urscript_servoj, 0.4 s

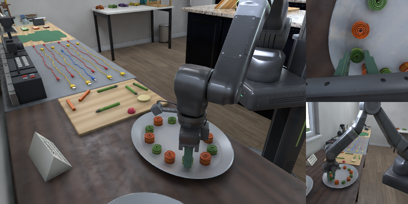R joints -48 56 79 0 44 68, 478 361 35, 0 0 -100, -35 -94 0, 29. Torso joints 452. Camera 631 793 461, -12 -87 -49, -99 15 -2
servoj([-0.8304, 0.9852, 1.3820, -0.0037, 0.7754, 1.1854])
rq_move(188)
set_torso([0.452])

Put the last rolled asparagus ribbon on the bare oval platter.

servoj([-0.8276, 1.0051, 1.3842, -0.0012, 0.7510, 1.1810])
rq_move(193)
